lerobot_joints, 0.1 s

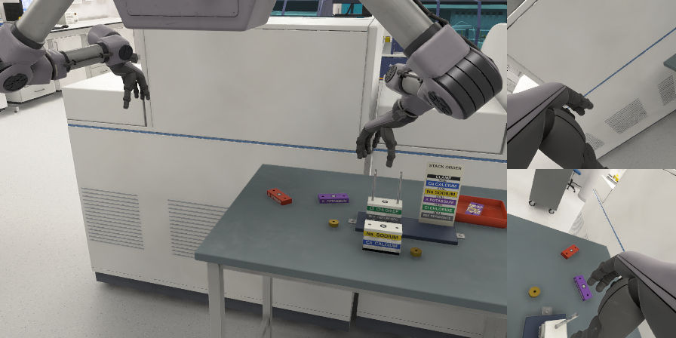R joints -26 46 117 67 -56 -45, 322 -347 199, 0 0 -100, 57 82 0, 70, tips 15 4 124, 24 89 126, 5 89 126, -15 90 122, -37 90 109. L joints -21 44 126 25 -62 28, 397 395 290, 0 0 -100, -100 0 0, 96, tips 15 12 123, 26 -105 124, 5 -106 125, -16 -106 122, -40 -102 103. Torso joints 718. Base. Camera -837 -344 628, 89 26 -38, 27 -96 -1
{"right_j1.pos": -25.6, "right_j2.pos": 46.4, "right_j3.pos": 117.4, "right_j4.pos": 66.6, "right_j5.pos": -55.9, "right_j6.pos": -45.0, "right_grip.pos": 73, "right_thumb_x.pos": 14.9, "right_thumb_y.pos": 4.2, "right_thumb_z.pos": 124.4, "right_index_x.pos": 24.4, "right_index_y.pos": 89.4, "right_index_z.pos": 125.8, "right_middle_x.pos": 5.0, "right_middle_y.pos": 88.7, "right_middle_z.pos": 125.6, "right_ring_x.pos": -14.6, "right_ring_y.pos": 89.5, "right_ring_z.pos": 121.8, "right_little_x.pos": -37.0, "right_little_y.pos": 89.5, "right_little_z.pos": 108.8, "left_j1.pos": -21.2, "left_j2.pos": 44.4, "left_j3.pos": 125.8, "left_j4.pos": 24.6, "left_j5.pos": -62.0, "left_j6.pos": 27.6, "left_grip.pos": 100, "left_thumb_x.pos": 15.0, "left_thumb_y.pos": 12.0, "left_thumb_z.pos": 123.1, "left_index_x.pos": 25.9, "left_index_y.pos": -105.4, "left_index_z.pos": 124.4, "left_middle_x.pos": 5.0, "left_middle_y.pos": -106.2, "left_middle_z.pos": 125.3, "left_ring_x.pos": -16.1, "left_ring_y.pos": -106.3, "left_ring_z.pos": 121.7, "left_little_x.pos": -39.7, "left_little_y.pos": -102.0, "left_little_z.pos": 103.2, "t1.pos": 718.1, "forward.pos": 0.0, "left.pos": 0.0, "turn_left.pos": 0.0}

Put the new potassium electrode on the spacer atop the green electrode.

{"right_j1.pos": -17.8, "right_j2.pos": 28.8, "right_j3.pos": 116.3, "right_j4.pos": 48.0, "right_j5.pos": -64.0, "right_j6.pos": -35.6, "right_grip.pos": 73, "right_thumb_x.pos": 15.1, "right_thumb_y.pos": 4.3, "right_thumb_z.pos": 125.1, "right_index_x.pos": 24.8, "right_index_y.pos": 89.5, "right_index_z.pos": 125.8, "right_middle_x.pos": 5.0, "right_middle_y.pos": 88.9, "right_middle_z.pos": 125.6, "right_ring_x.pos": -15.1, "right_ring_y.pos": 89.6, "right_ring_z.pos": 121.8, "right_little_x.pos": -36.8, "right_little_y.pos": 89.7, "right_little_z.pos": 109.3, "left_j1.pos": -21.2, "left_j2.pos": 44.2, "left_j3.pos": 125.7, "left_j4.pos": 24.7, "left_j5.pos": -62.0, "left_j6.pos": 27.5, "left_grip.pos": 100, "left_thumb_x.pos": 15.0, "left_thumb_y.pos": 12.0, "left_thumb_z.pos": 123.1, "left_index_x.pos": 25.9, "left_index_y.pos": -105.4, "left_index_z.pos": 124.4, "left_middle_x.pos": 5.0, "left_middle_y.pos": -106.2, "left_middle_z.pos": 125.3, "left_ring_x.pos": -16.1, "left_ring_y.pos": -106.3, "left_ring_z.pos": 121.7, "left_little_x.pos": -39.7, "left_little_y.pos": -102.0, "left_little_z.pos": 103.2, "t1.pos": 718.2, "forward.pos": 0.2, "left.pos": -0.2, "turn_left.pos": 0.0}
